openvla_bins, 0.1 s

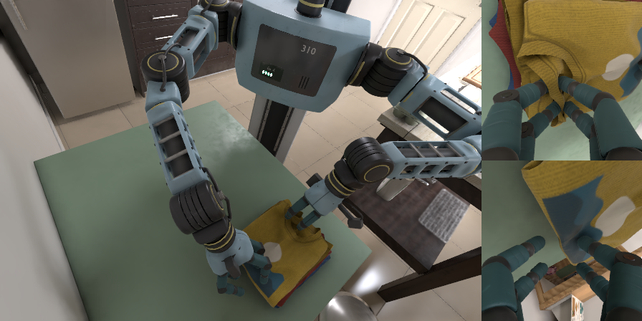R 16 240 489, 38 76 53, 89 -46 1, 36, tips 19 -26 131, 19 26 131, -19 26 131, -19 -26 131. L 137 144 577, -47 66 59, -67 18 -72, 0, tips 18 2 130, 19 -12 130, -19 -7 132, -19 9 133. Base. Camera 596, 14 -64 -76

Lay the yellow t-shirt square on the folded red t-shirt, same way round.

127 128 127 128 128 128 82 128 128 128 128 128 128 128 128 128 128 128 128 128 128 128 128 128 128 0 128 128 128 128 128 128 128 128 128 128 128 128 128 128 128
